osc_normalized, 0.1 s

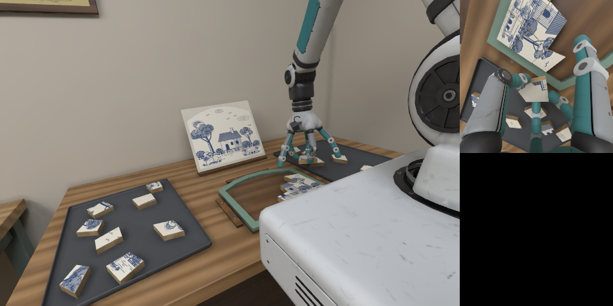R 473 -163 76, -12 -2 -99, 93 -35 -11, 43, tips 0 -29 146, 93 -30 144, 17 24 146, -18 24 146, -90 -29 145. Base. Camera -8 317 341, 86 -38 -34, -43 -90 -9

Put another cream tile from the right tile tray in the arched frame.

[0.003, 0.062, -0.003, 0.014, 0.013, 0.112, 0.64, 0.000, 0.000, 0.000, 0.000, 0.000, 0.000, 0.000, 0.000, 0.000, 0.000, 0.000, 0.000, 0.000, 0.000, 0.000, 0.000, 0.000, 0.000]
